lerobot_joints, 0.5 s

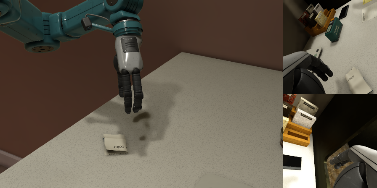R joints 113 5 -95 96 -110 85 -88, 483 52 214, 0 0 -100, 100 0 0, 96, tips 15 -12 123, 21 106 124, 4 106 125. L joints -49 21 85 131 92 -87 -34, 136 501 98, -1 0 -100, -99 13 1, 62, tips 15 -8 125, 21 -85 126, 4 -86 125. Torso joints 344. Camera 855 221 470, -83 36 -42, 39 92 3
{"right_j1.pos": 113.3, "right_j2.pos": 5.4, "right_j3.pos": -94.8, "right_j4.pos": 95.5, "right_j5.pos": -109.9, "right_j6.pos": 85.5, "right_j7.pos": -88.3, "right_grip.pos": 100, "right_thumb_x.pos": 15.0, "right_thumb_y.pos": -12.0, "right_thumb_z.pos": 123.1, "right_index_x.pos": 21.2, "right_index_y.pos": 105.6, "right_index_z.pos": 124.3, "right_middle_x.pos": 4.0, "right_middle_y.pos": 106.3, "right_middle_z.pos": 125.3, "left_j1.pos": -49.4, "left_j2.pos": 21.1, "left_j3.pos": 85.4, "left_j4.pos": 131.0, "left_j5.pos": 91.8, "left_j6.pos": -87.4, "left_j7.pos": -34.0, "left_grip.pos": 65, "left_thumb_x.pos": 15.1, "left_thumb_y.pos": -8.5, "left_thumb_z.pos": 124.6, "left_index_x.pos": 20.9, "left_index_y.pos": -85.5, "left_index_z.pos": 125.9, "left_middle_x.pos": 3.9, "left_middle_y.pos": -85.6, "left_middle_z.pos": 125.2, "t1.pos": 343.7}

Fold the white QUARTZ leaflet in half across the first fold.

{"right_j1.pos": 113.3, "right_j2.pos": 5.4, "right_j3.pos": -94.8, "right_j4.pos": 95.5, "right_j5.pos": -109.9, "right_j6.pos": 85.5, "right_j7.pos": -88.3, "right_grip.pos": 100, "right_thumb_x.pos": 15.0, "right_thumb_y.pos": -12.0, "right_thumb_z.pos": 123.1, "right_index_x.pos": 21.2, "right_index_y.pos": 105.6, "right_index_z.pos": 124.3, "right_middle_x.pos": 4.0, "right_middle_y.pos": 106.3, "right_middle_z.pos": 125.3, "left_j1.pos": -50.2, "left_j2.pos": 30.6, "left_j3.pos": 89.7, "left_j4.pos": 125.8, "left_j5.pos": 95.2, "left_j6.pos": -89.3, "left_j7.pos": -29.5, "left_grip.pos": 87, "left_thumb_x.pos": 15.1, "left_thumb_y.pos": 2.7, "left_thumb_z.pos": 124.6, "left_index_x.pos": 20.9, "left_index_y.pos": -96.3, "left_index_z.pos": 124.9, "left_middle_x.pos": 3.8, "left_middle_y.pos": -96.3, "left_middle_z.pos": 125.2, "t1.pos": 343.7}
